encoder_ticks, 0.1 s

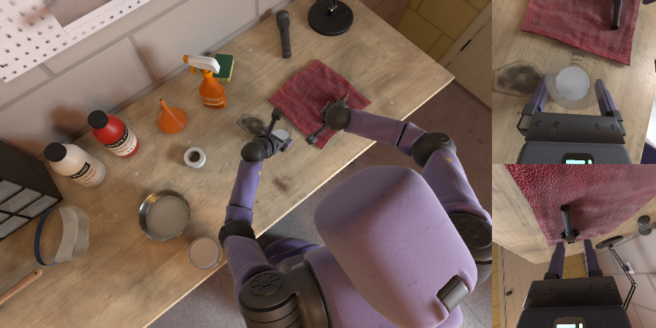R joints 64 34 -83 79 -148 73 -70, 476 -191 79, 49 -31 -81, 75 63 22, 30. L joints 34 11 -37 71 -130 48 -32, 456 -12 56, 45 -59 -67, -80 -61 0, 68. Torso joints 505. Camera 94 168 895, 34 -6 -94, -28 -96 -4
2772,2430,1107,2947,361,2876,1251,30,2436,2177,1626,2854,568,2599,1688,68,505

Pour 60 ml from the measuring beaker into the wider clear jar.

2792,2460,1144,3050,379,2969,1248,68,2442,2166,1624,2829,570,2589,1678,68,505
